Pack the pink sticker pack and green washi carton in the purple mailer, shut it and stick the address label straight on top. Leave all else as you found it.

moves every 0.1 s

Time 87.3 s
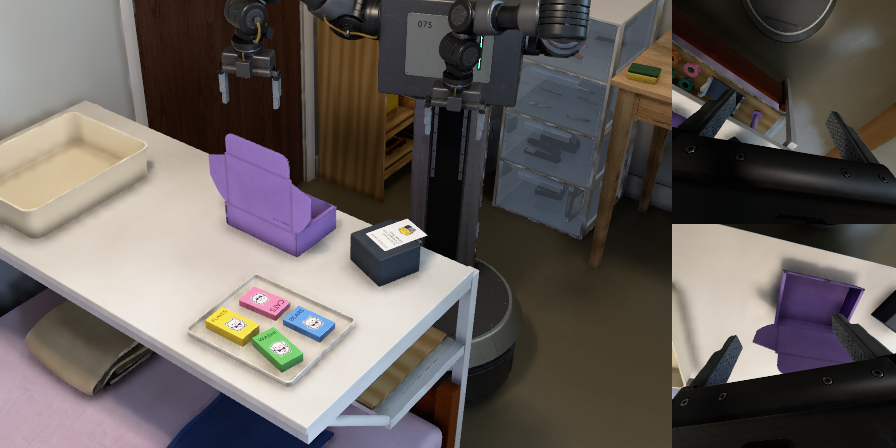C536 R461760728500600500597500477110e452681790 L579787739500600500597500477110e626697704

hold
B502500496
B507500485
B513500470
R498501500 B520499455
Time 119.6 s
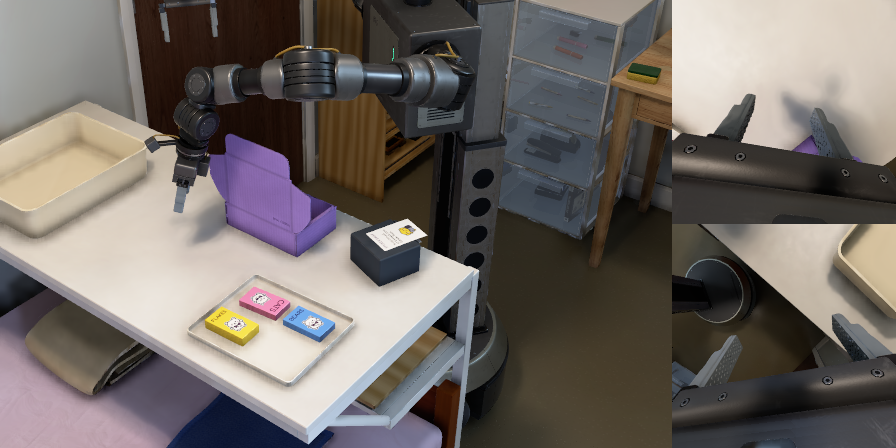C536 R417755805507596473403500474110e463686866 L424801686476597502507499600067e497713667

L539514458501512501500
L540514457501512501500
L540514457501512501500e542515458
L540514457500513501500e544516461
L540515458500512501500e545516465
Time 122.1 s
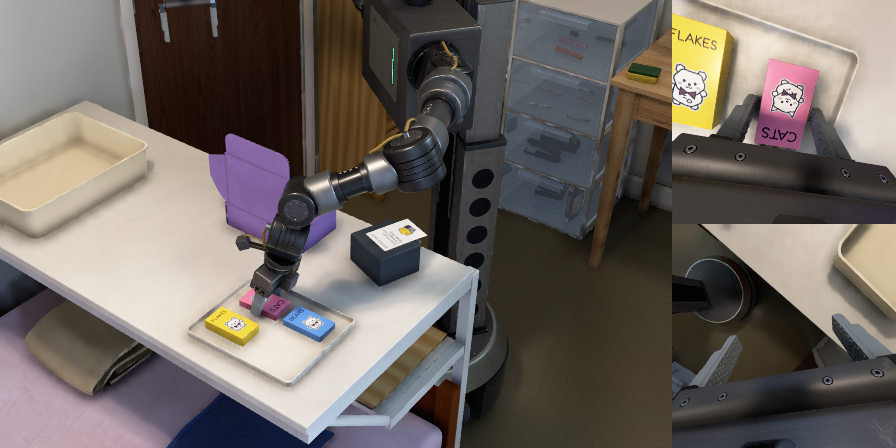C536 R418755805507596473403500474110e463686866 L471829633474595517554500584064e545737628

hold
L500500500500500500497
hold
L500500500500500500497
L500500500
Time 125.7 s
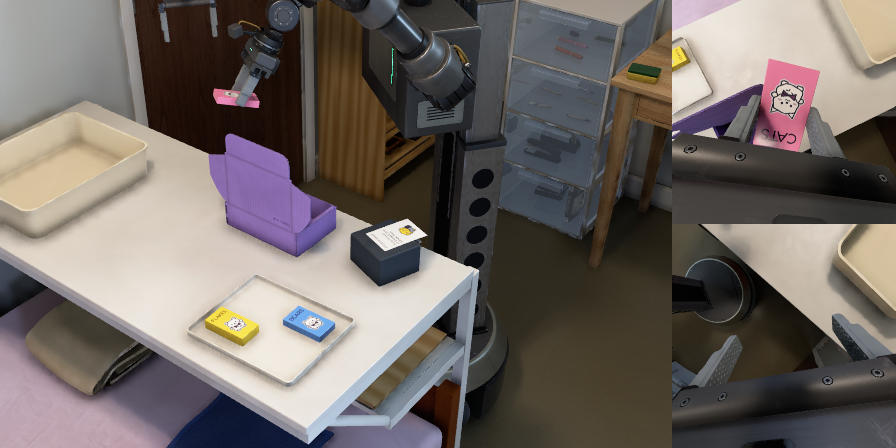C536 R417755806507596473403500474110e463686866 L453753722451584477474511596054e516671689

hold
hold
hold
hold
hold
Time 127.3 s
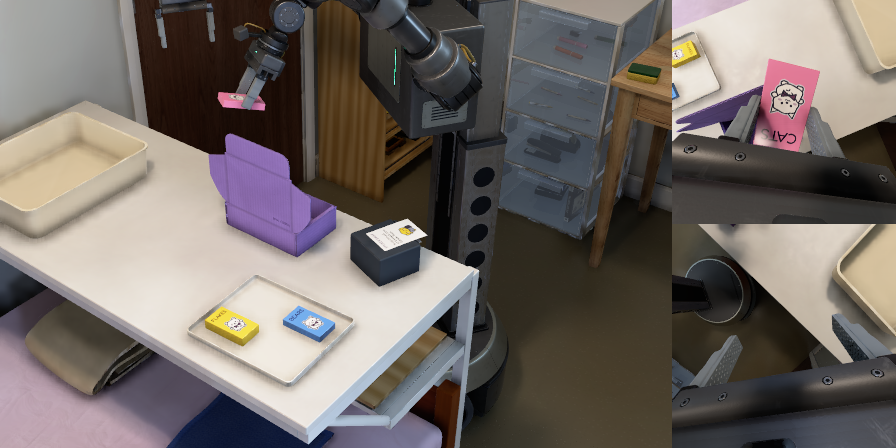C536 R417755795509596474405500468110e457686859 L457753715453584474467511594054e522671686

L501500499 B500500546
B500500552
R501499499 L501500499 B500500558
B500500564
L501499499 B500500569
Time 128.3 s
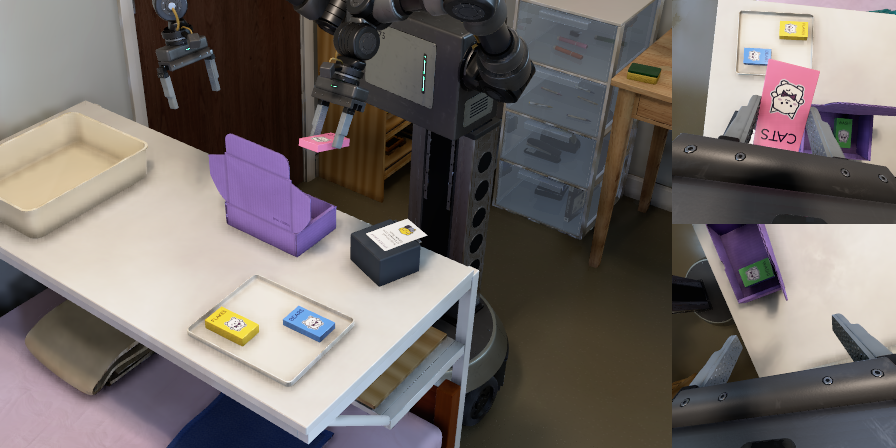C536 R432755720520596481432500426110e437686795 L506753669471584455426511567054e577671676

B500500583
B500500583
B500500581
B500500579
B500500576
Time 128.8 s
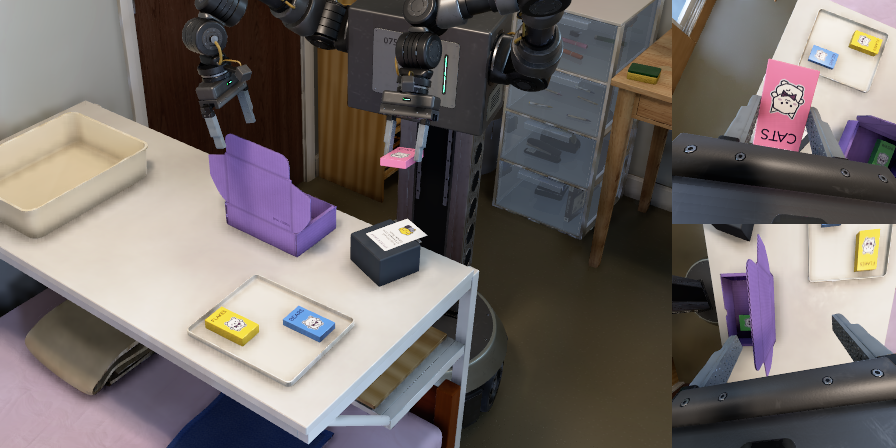C536 R459755681525596489458500409110e441686754 L546753655486584448409511541054e611671683

B500500573
B500500568
B500500563
B500500558
B500500552
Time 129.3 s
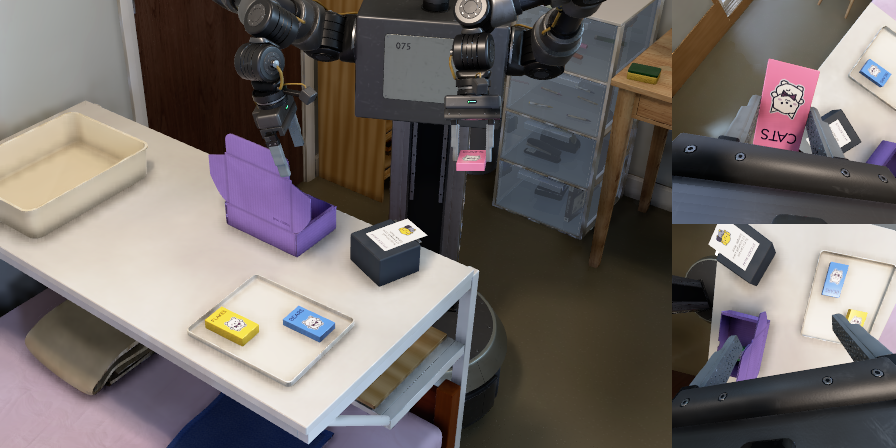C536 R490755656527596495482500402110e453686723 L580753653500584446402511517054e636671696

R499500501 B500500545
B500500538
B500500530
L498499501 B500500522
R498499501 B500500514
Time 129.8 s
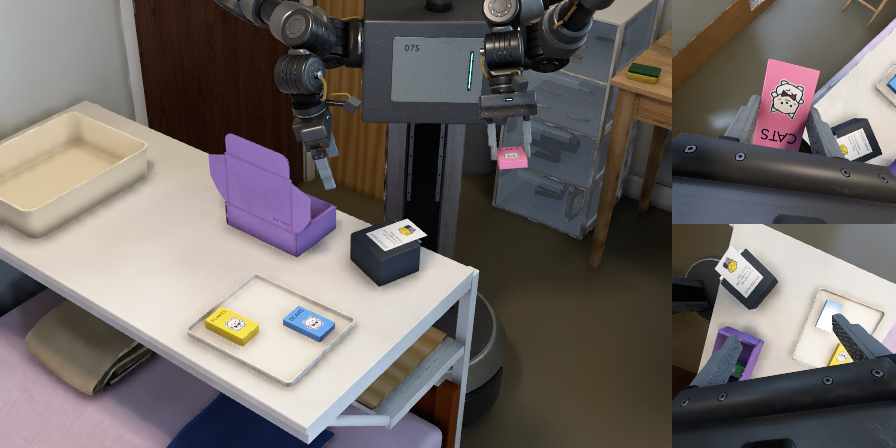C536 R508755647527596499496500400110e463686708 L598753656507584447401511503054e647671706

L498500500 B500500507
B494500502
L499500500 B481500500
B465500499
B453500499
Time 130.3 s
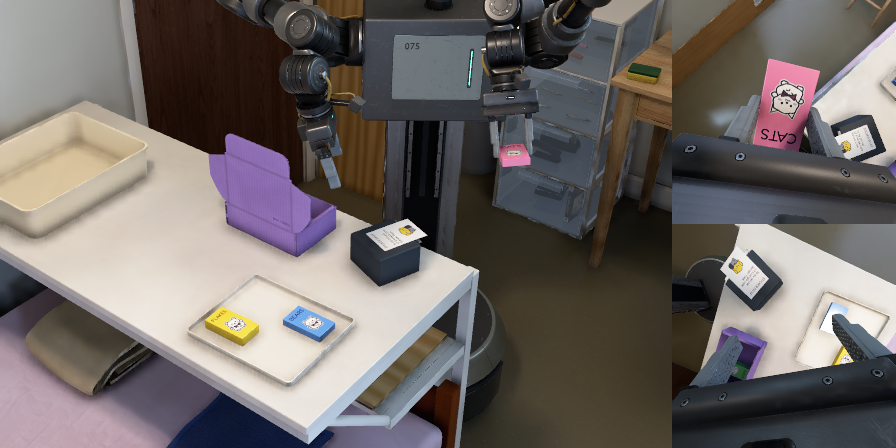C536 R509756652528596500497501400110e464686714 L599754662508585448401511502054e648671715

B446500500
B444500500
R500501499 B447500500
B456500500
B470500500
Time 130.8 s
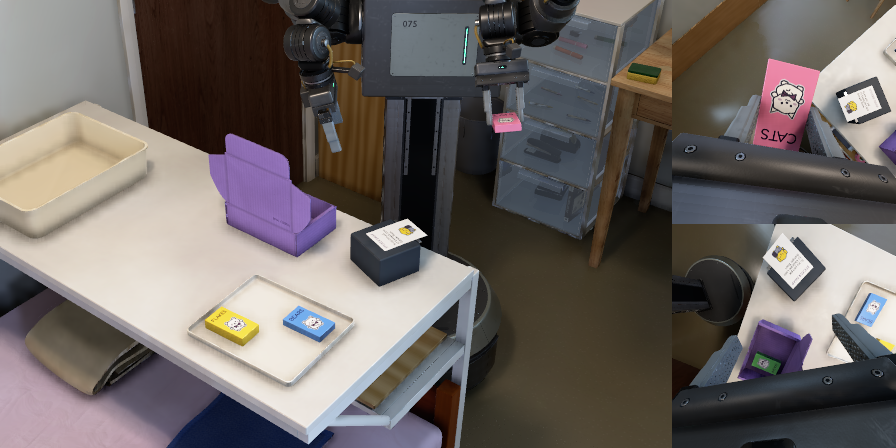C536 R510754683528596499497500400110e464686742 L599753693508584446401511502054e648671743

B485500500
B497500496
B501500485
B501500471
R497500502 L498499501 B500500458
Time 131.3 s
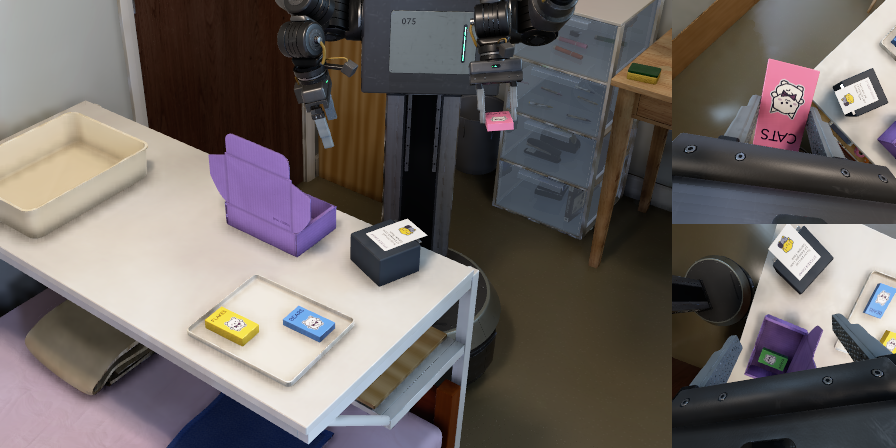C536 R504755687527596498493500400110e461686751 L594754694505585447401510506054e645671743

L497497504 B500500448
L497498503 B499500439
R499500500 B500500431
B500500427
B500500425
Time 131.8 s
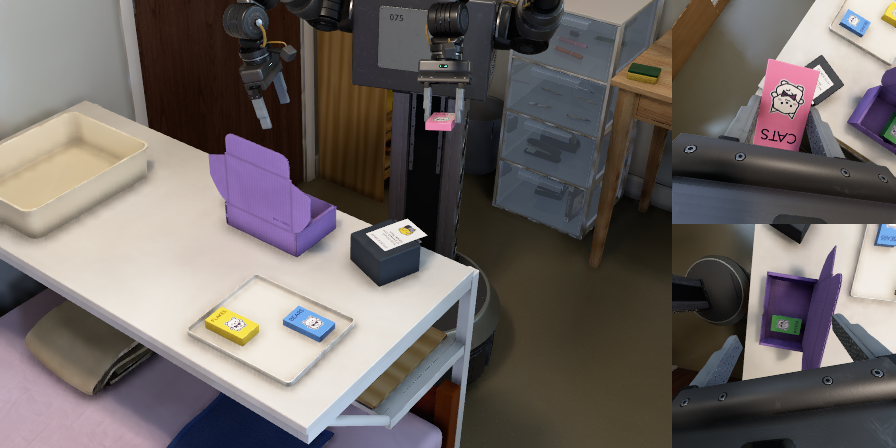C536 R473755708526596492469500405110e446686779 L562753693493584447405511529054e623671728

B500500426
B500500429
B500500436
B500500443
B500500453
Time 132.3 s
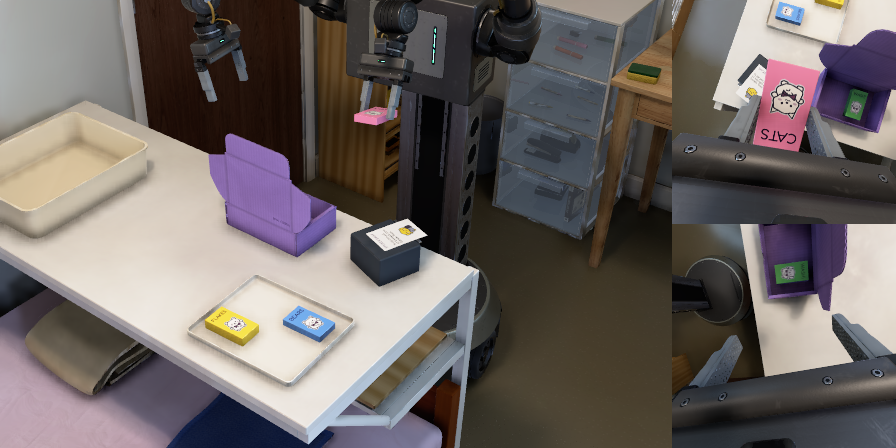C536 R446755737523596485446500416110e438686812 L528753700480584450416511553054e596671718

L501500499 B500500465
R502499499 B500500479
L502500499 B500500491
hold
R502500498
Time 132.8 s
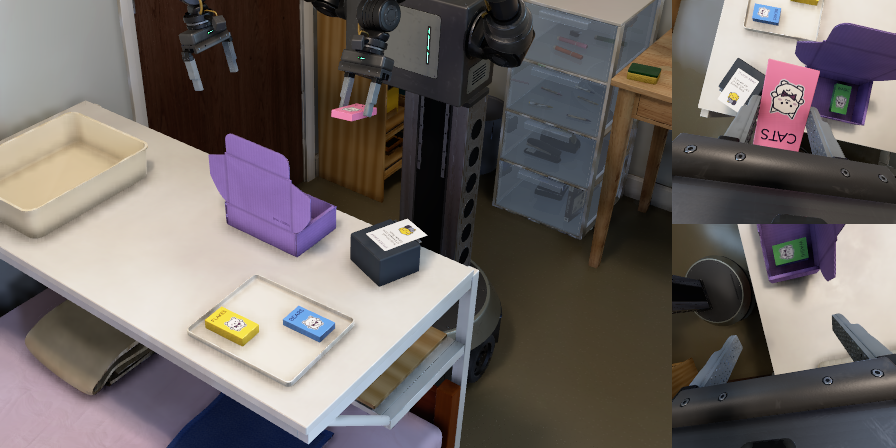C536 R440755747522596483440500420110e437686822 L519753703476584452420511559054e588671717

L501500500
hold
hold
hold
hold
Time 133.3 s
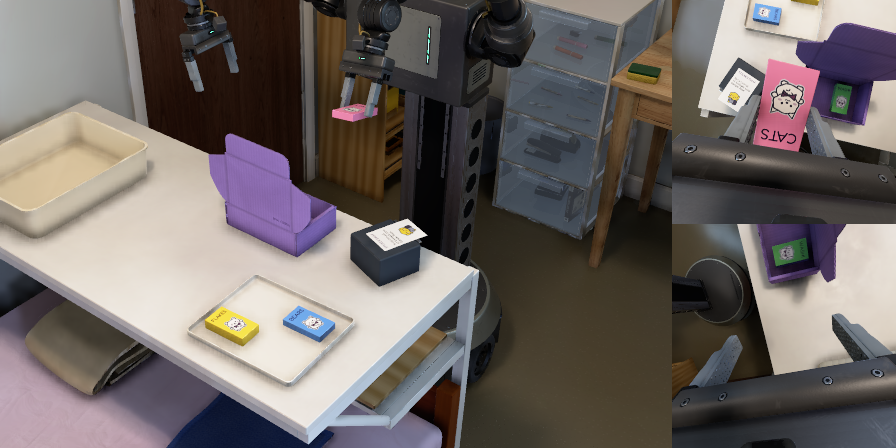C536 R440755746522596484440500420110e438686822 L519753703476584452420511559054e589671717

R496516482500500500460 L488518500503500499500
R492532464500501500460 L476537500506500499500
R488544452500501500460 L467550499508501498500
R487544450500501500460 L466551497508501498500
R489542452500501500460 L469548499507501498500e466533490
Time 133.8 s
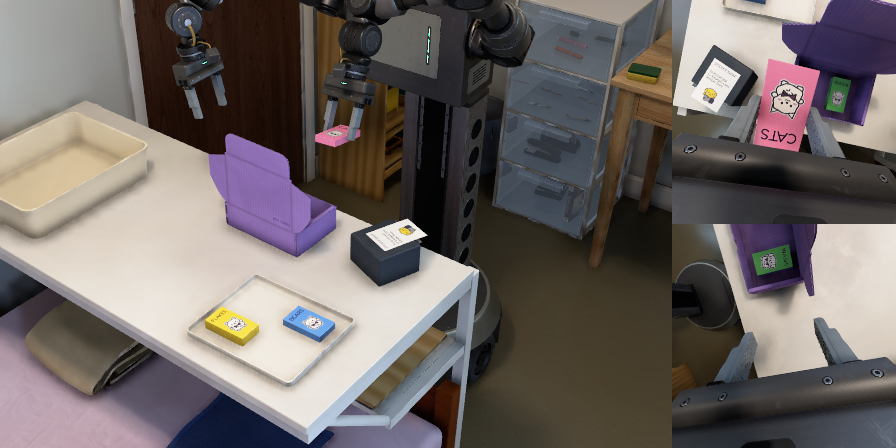C536 R436770730522596484439501420063e440696805 L508770703478589460420507560054e575683711

R492538457499501501462 L470546503507501499500e467534492
R496524472499501501500 L470546503507501499500e469535493
R498510488 L469547501508500499500e469538494
L470548500507500499500
L471549501506501499500
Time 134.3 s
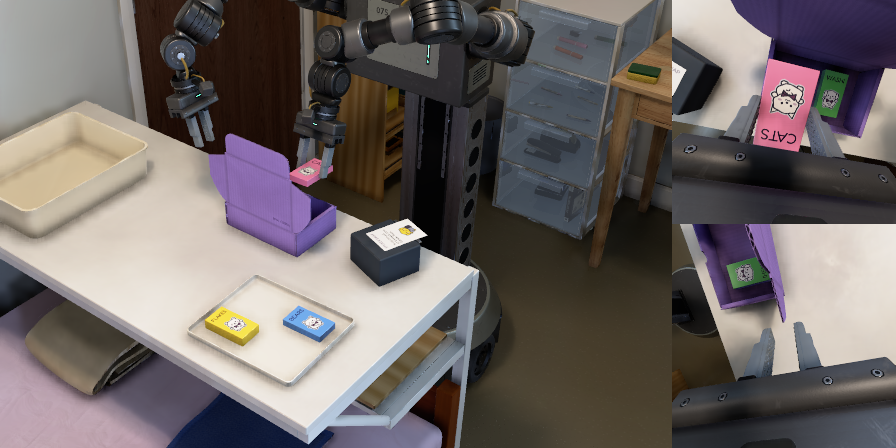C536 R434780718522596483439500421025e445705791 L495791703481594471421502561054e559701708

L476551499504501500500
L481553496
L488554494
L492553494e485539500
L495544496
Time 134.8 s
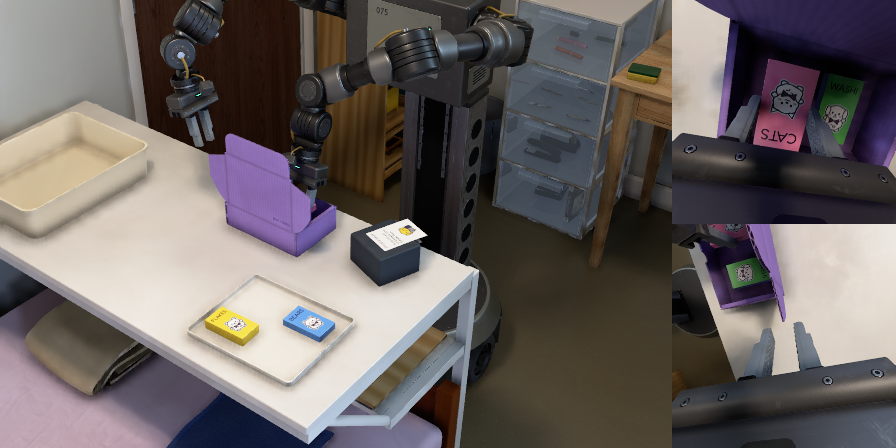C536 R434780718521596483439500421025e444705791 L484820702481595476421500561054e549722708

L498532499500500500514
L500518499e498517498
L500507500e500509498
L500502500
L500500500
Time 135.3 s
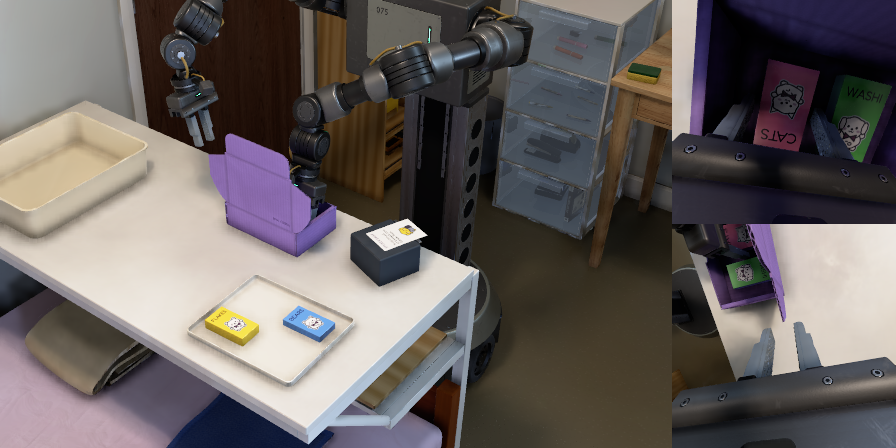C536 R434780718521596483439500421025e444705791 L484830701481595476421500561068e547730707

hold
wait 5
L501500500
hold
hold
hold
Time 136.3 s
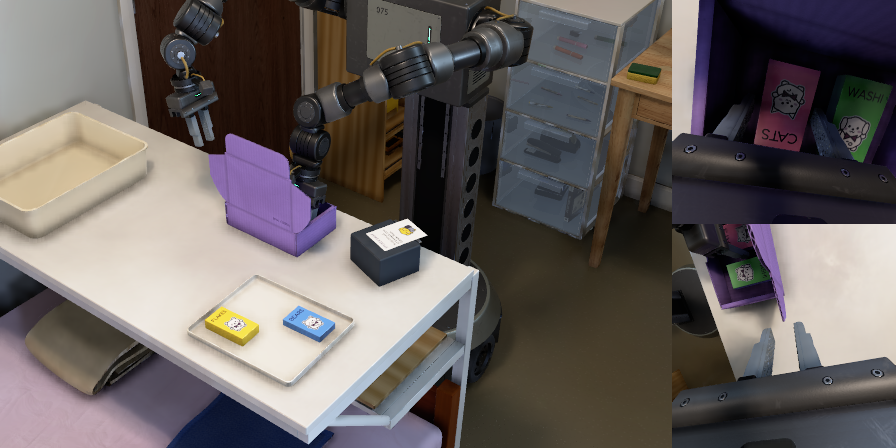C536 R434780718521596483439500421025e444705791 L484830701481595476421500561068e547730707

L504478504
L508457509500502500497
L509443510501509499500
L508443510502519498497
L506443506503527497500
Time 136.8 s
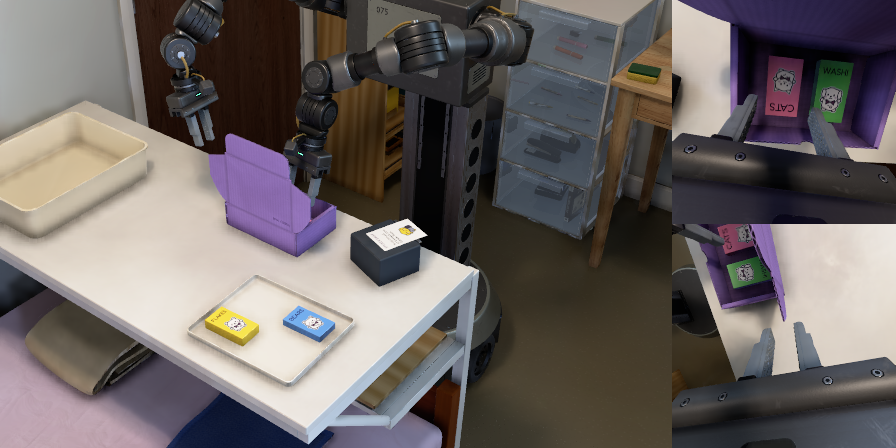C536 R434780718521596483439500421025e444705791 L487808705479596480433500574062e554715706

L505444503504533497497e528458498
L504443500504535498500e530460499
L504443498504536500497e529464500
L504443497503536502500
L503444496502535503497
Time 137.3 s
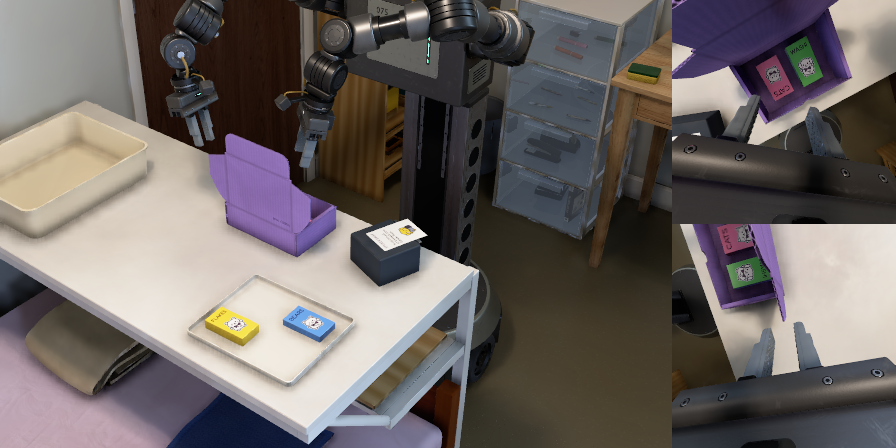C536 R434780718521596483439500421025e445705791 L489782705474597498481496598056e568696705

L500445492502535505500
L496448488502535506497
L486461477501535507500
L476475467500534508497
L468491459500531509500
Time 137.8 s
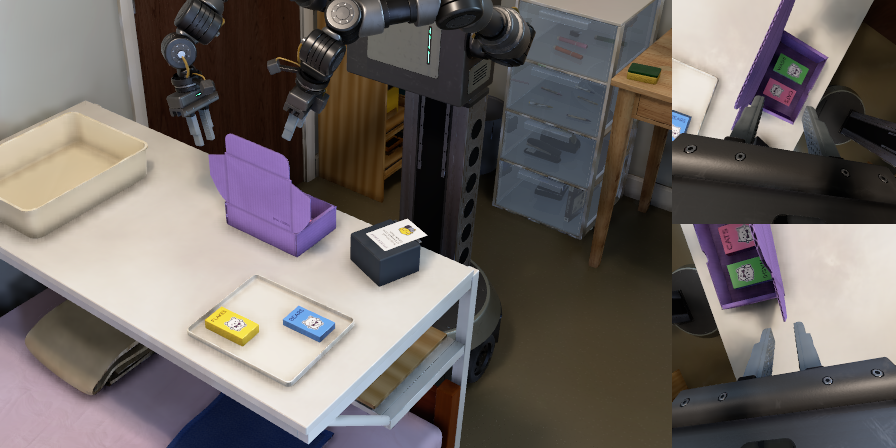C536 R434780718521596483438500421025e444705791 L483759694468593519545497589047e570690708

L467501460500527508497
L478504473500517506500
L491502490500507503497
hold
L501499502499499500497
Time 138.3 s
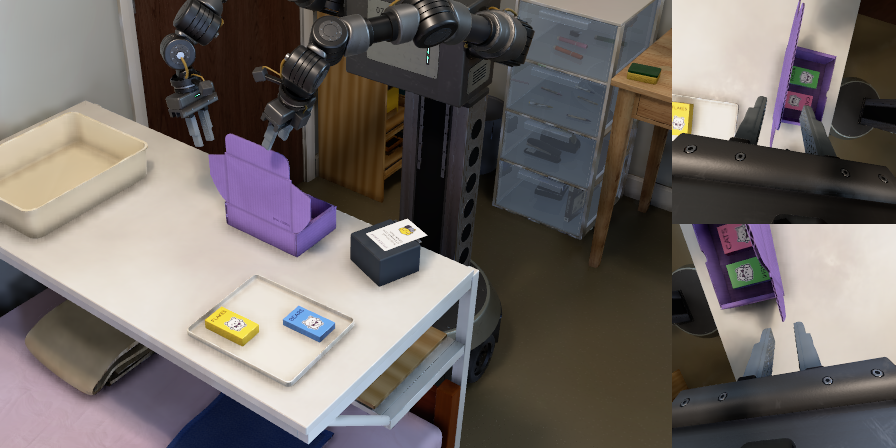C536 R434780718521596483439500421025e444705791 L476760685467590527562500579038e557700710

hold
L499501500500500500497
hold
R500500500 L500500500500500500497
hold
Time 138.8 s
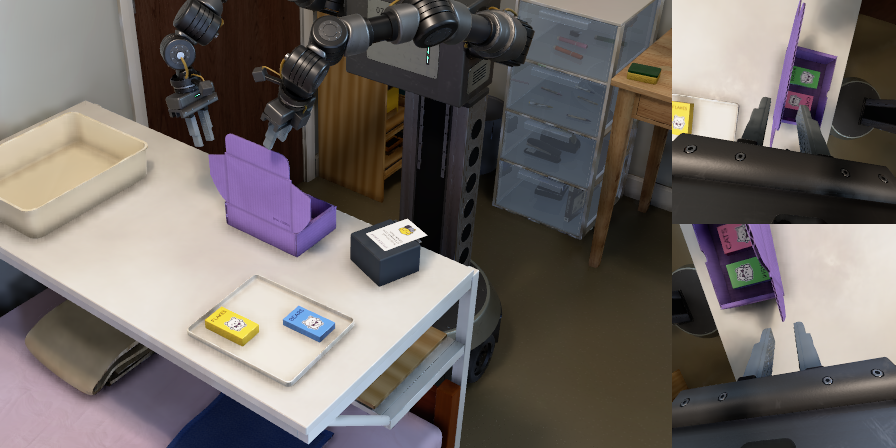C536 R434780718521596483438500421025e444705791 L476760685467591526562500579032e557700710

L501500500500500500497
L500500500
R501506499 L498506501500500500496
R504521496 L492519506
R506532495 L488529509
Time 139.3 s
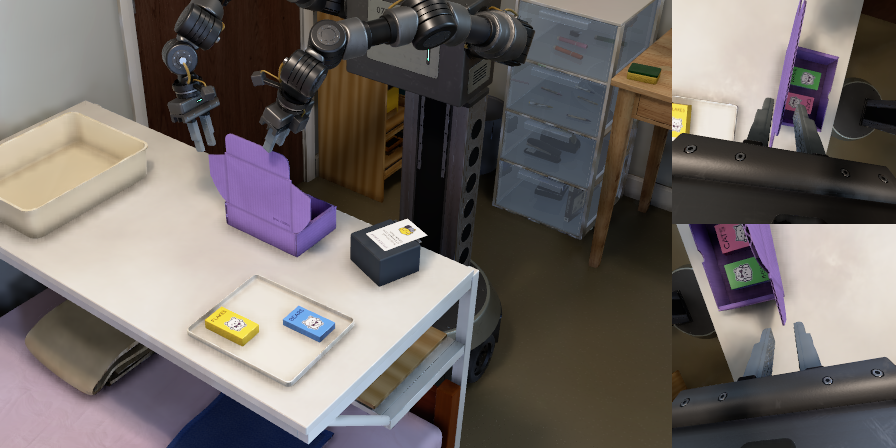C536 R434783718521596483438500421025e444707791 L475763686467591526562500579025e557701710

R506533495 L488528509
R504524496500500499494 L492520506500499500494
R503513498 L497511503
R503504499 L500503501500500500494
R502500500500500501494
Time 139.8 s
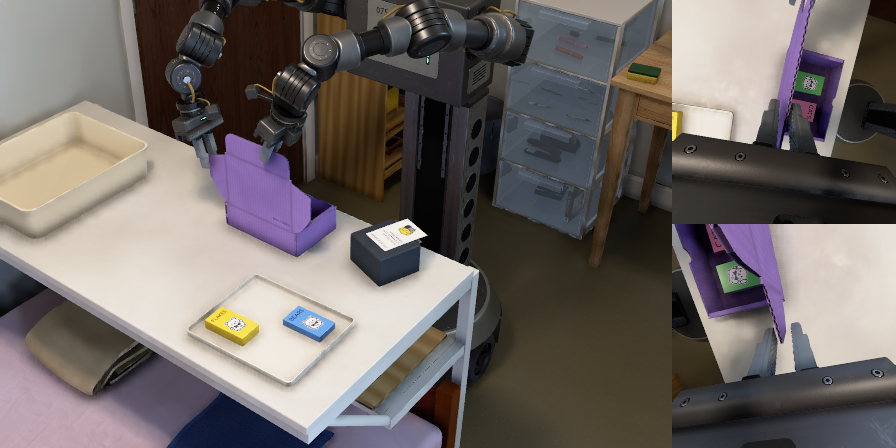C536 R436794716522596483438501421019e443713789 L471772689467591526561500579013e554706710

L500500501500500500496
R499500500500500500495
L500500500500500500497
R500500500500500500497
L500499500500500500497
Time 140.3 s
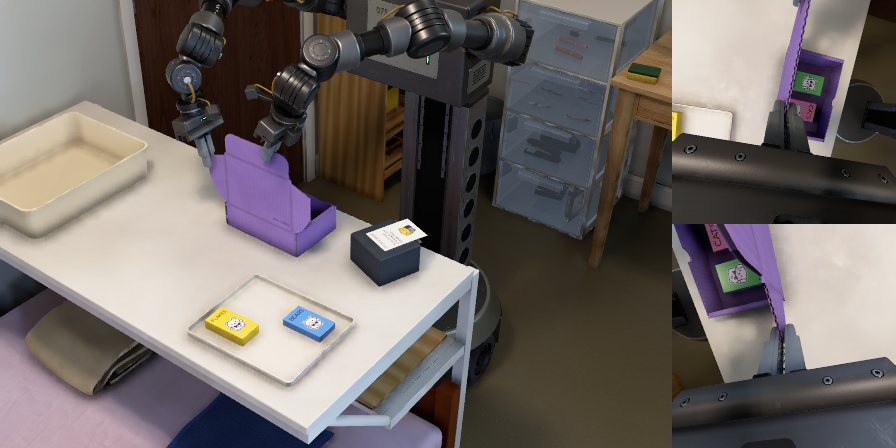C536 R436794716522596483438500421004e443713789 L471772689467591526561500579003e554706710

R501499501500500500497
hold
R500500500 L500499500500500500504
hold
hold
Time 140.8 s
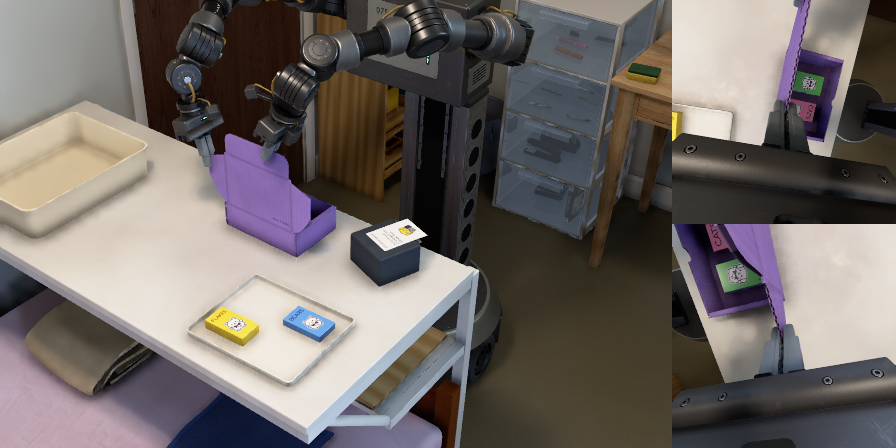C536 R436794716522596483438500421002e443713789 L471772689467591526561500579002e554706710

R500500500500500500504 L502501501494500504500
L503502503488500509500
L506502506483500513500
L506503507480500515500
L506504507478500517500
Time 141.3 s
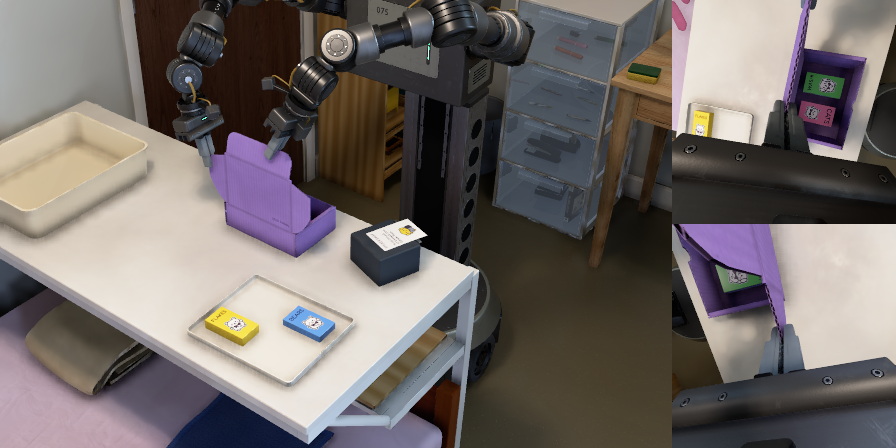C536 R436794716521596483439499421002e442713789 L472772691450587504558530575002e567698704

R500499500 L506505507477501518500
L506507507476501518500e525499487
L505508506477501518500e517507487
L505508506478501517500e511515486
L504509505481501515512e507522485
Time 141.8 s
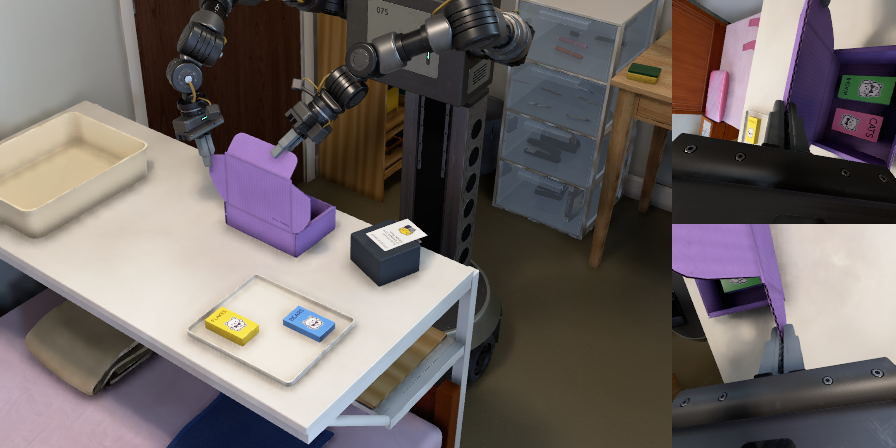C536 R436793716521596483439499421003e442713789 L475774694426562473541573554002e578698698

L504509505487501510500e504521487
L504510506493500505524e501515492
L505511506498500501500e499509496
L505512506501500499509
L505513506502500498500
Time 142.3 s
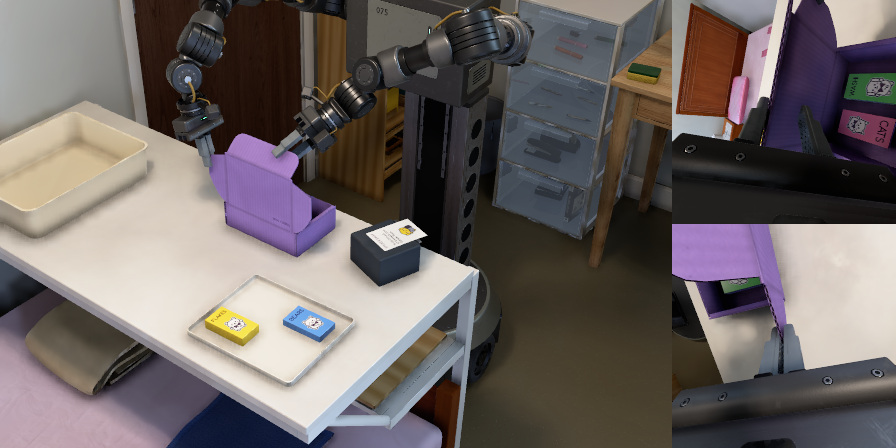C536 R436794716522596483439500421002e442713789 L477778696422553468536581547037e579704695

L505515506503500497500
L504516504
L503518503503501497500
L501518500503501497500
L500518499503500497500
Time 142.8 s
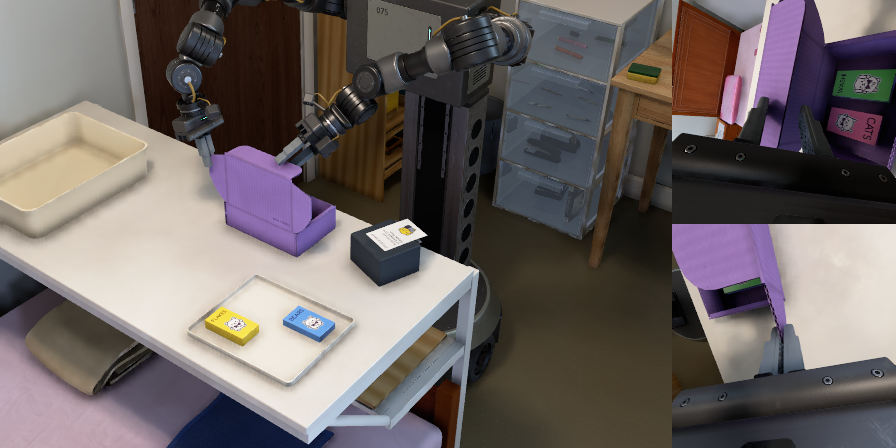C536 R436794716522596483438500421002e442713789 L478784698423557470538578549037e578707694

L499516497
L498514497
L498511497
L499507498502500498500
L502498502504500496500
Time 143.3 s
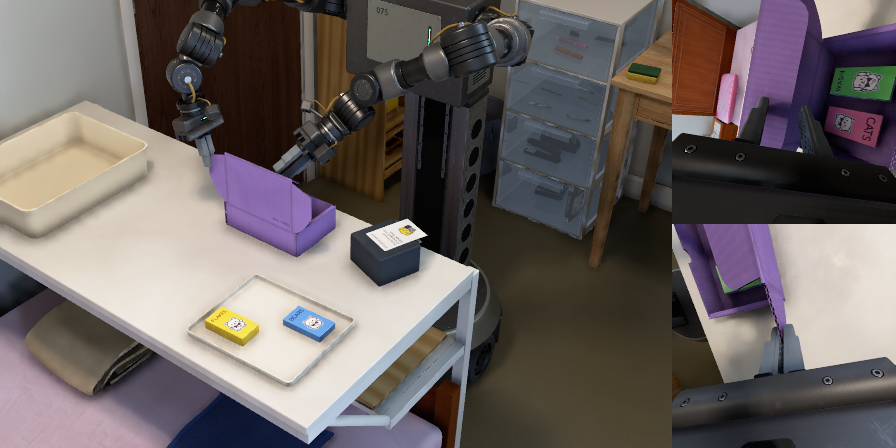C536 R436794716522596483438500421002e442713789 L477788697424558471539577551036e577710693

L505488504507500494500
L509477503510500492500
L514472497512500490494e517471507
L528476484516499485500e525473504
L540485471520498479500e526480501
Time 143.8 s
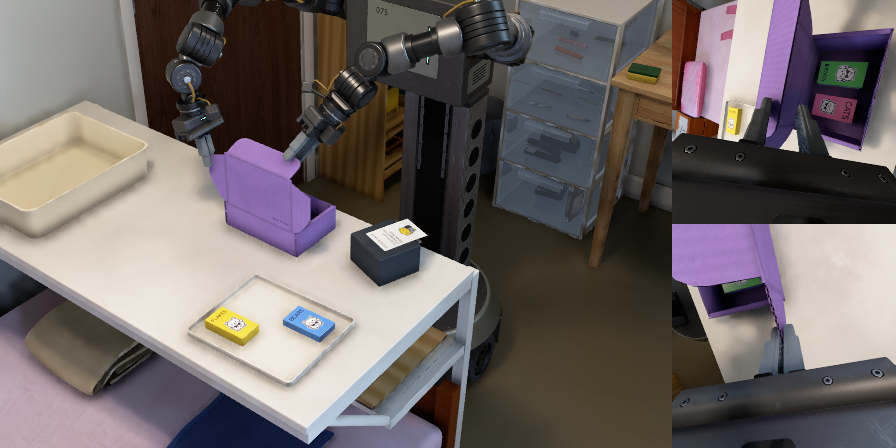C536 R436793716522596483438500421002e443713789 L485777694437576484551556565030e584699695

L541496458523497475500e513491500
L533503452523498474500
L517508456520498476500
L505512464516498480500
L498514469513498483500
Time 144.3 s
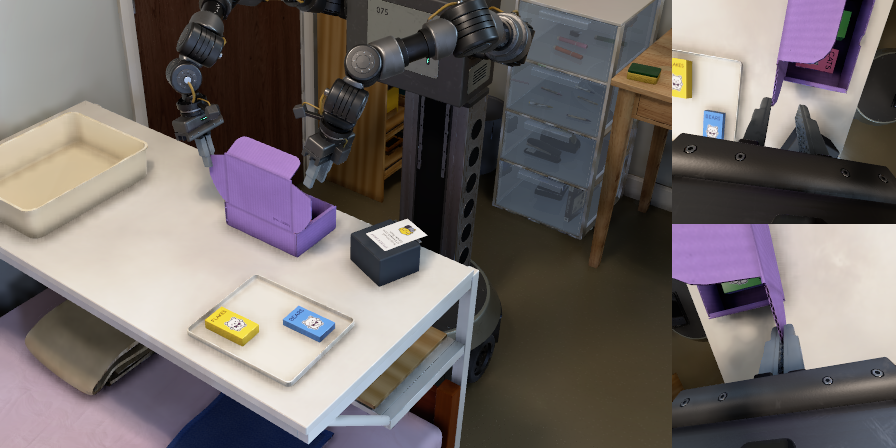C536 R436794716522596483438500421002e443713789 L496780673471595512561509578030e577700697

R500500501 L495519480508499488500
L492527495
L493531504e489524497
L495527505500500500494
L497517503
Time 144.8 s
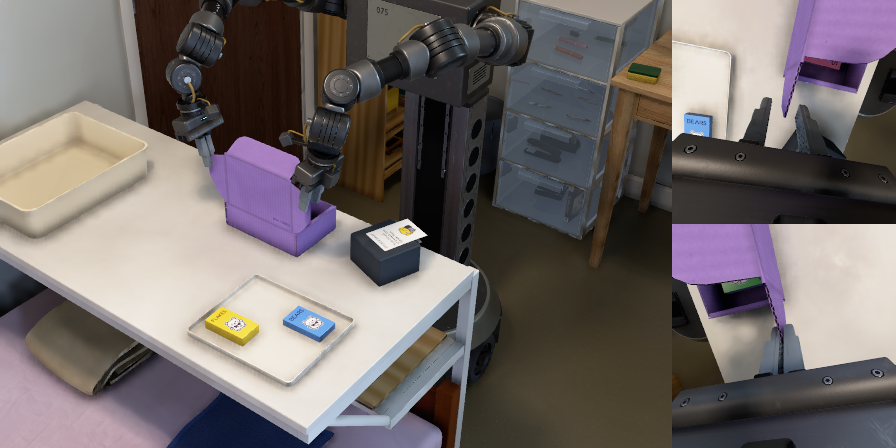C536 R436794716522596483438500421002e443713789 L494792671479596517561500579028e562713700

L498509501
L499502501500500501494
hold
L501500500500500500494
L500500500
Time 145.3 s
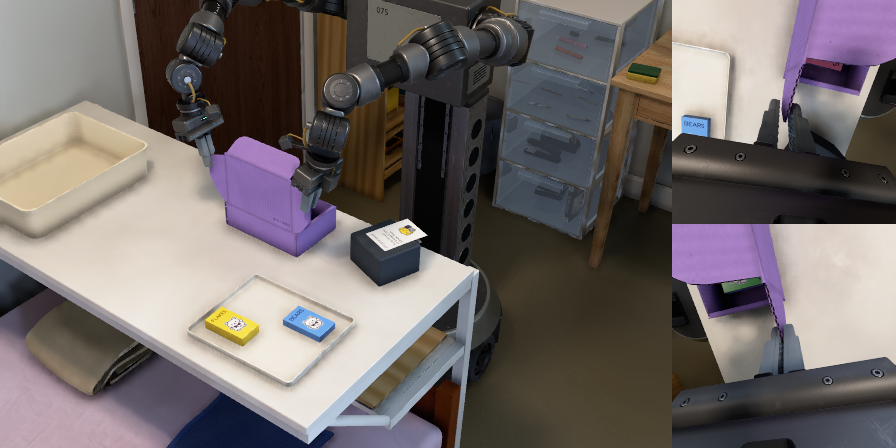C536 R436794716522596483438500421002e443713789 L493794671478596517561500579012e562714700

L500500500500500500496
hold
L500500500500500500497
hold
hold
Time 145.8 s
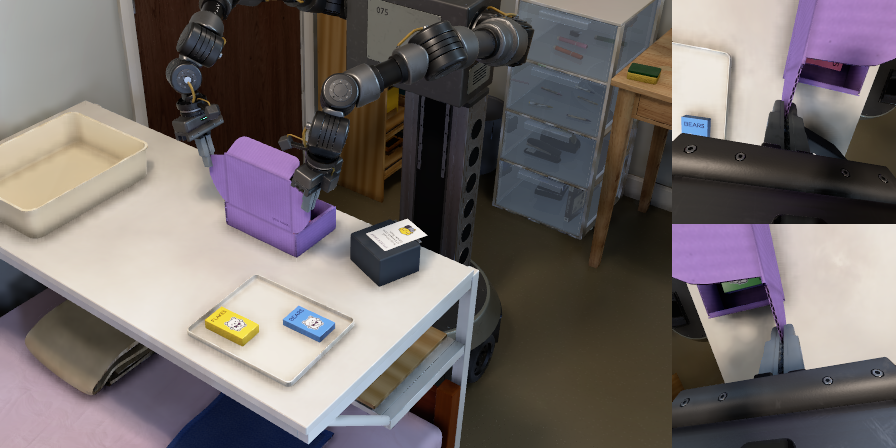C536 R436794716522596483438500421002e443713789 L493794671478596517561500579002e562714700

hold
hold
R504500504499510501500 L503500504499490500500
R507500507499519501500 L505500508498480501500
R509500509498524501500 L506501511498475502500
R510500507498525501500 L505501512499475502500
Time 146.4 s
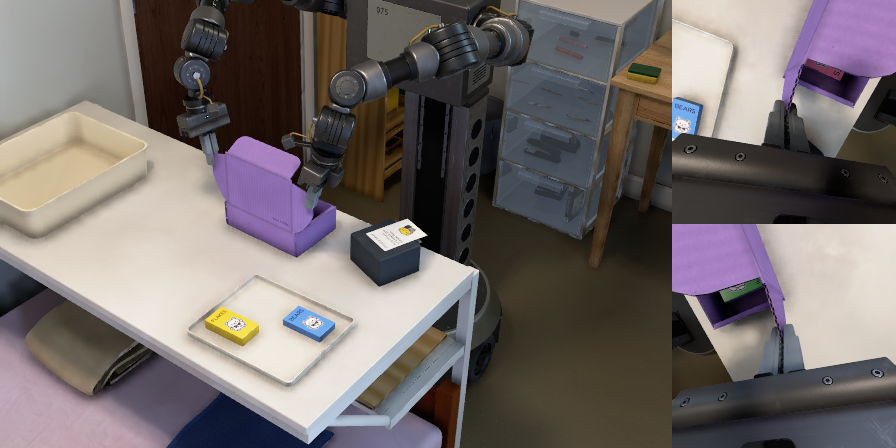C536 R438794718516596478423498436002e437713795 L495794674474596510543502590002e569713696

R510500506497526500500 L504501511499475502500
R511501506497526500500 L503501512499475502500
R511501505497525500500 L502501512499475503500
R512500504497525500500 L502501513500475503500
R512501503497525500500 L501502513499475503500
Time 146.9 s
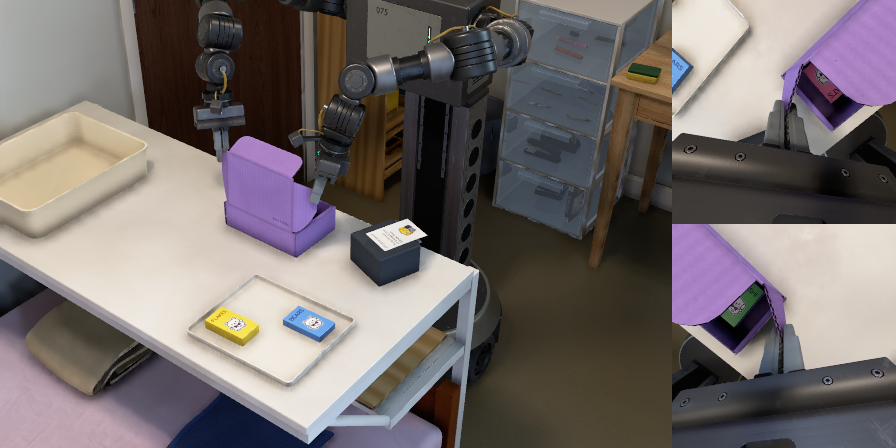C536 R443794721503595469403495475002e432714802 L497794679469595495501505600002e578713691

R512502503496525500500 L500502513499475504500
R513502503496525500500 L499503513499475504500
R513503503495525500500 L499503513498475505500
R513503502495524500500 L498504513498476505500
R513503501494524500500e508498489 L498504513498476506500
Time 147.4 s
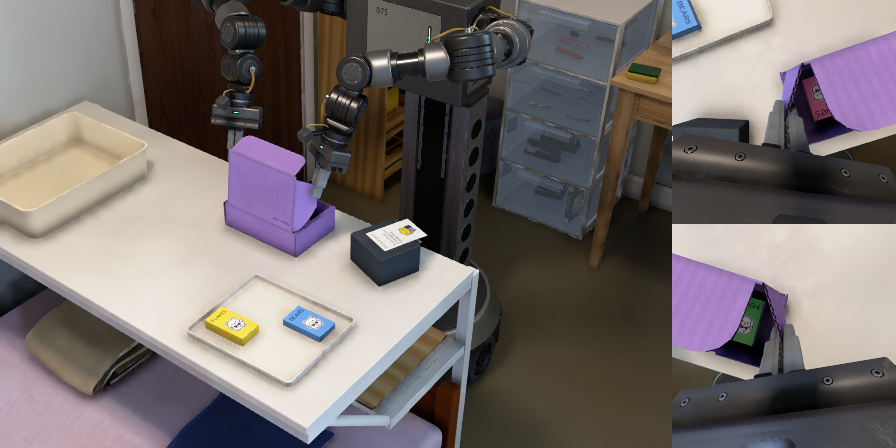C536 R449795722488592463402494518002e432715801 L496795686467592479458506591002e577714692

R513504501493524501500 L497505513498476507500
R513505501491523502500 L498506513496477509500
R513507502489522502500 L498507514495478510500
R513508502487521503500 L499509514493479512500e478503511
R512511504484517506500e523497476 L501513513490483514500e476505512
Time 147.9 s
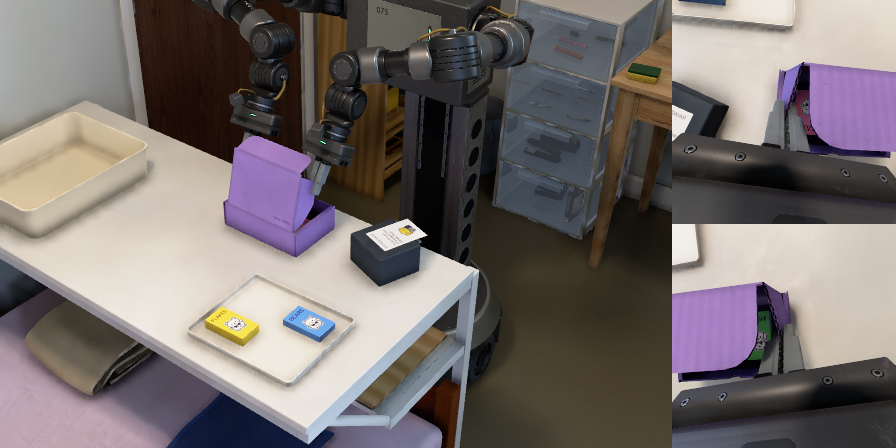C536 R455798723469584456416498555002e438716793 L495797692465584459426502567002e569715695

R512514507481512510500e533491470 L504516513486489516500e471504516
R509517509481505513500e539494464 L507518511482496515500e465506522
R507517509483500515500e545503460 L508518509481501513512e460507526
R503511506489498510500e534505471 L505513505487502508500e471506521
R501505503
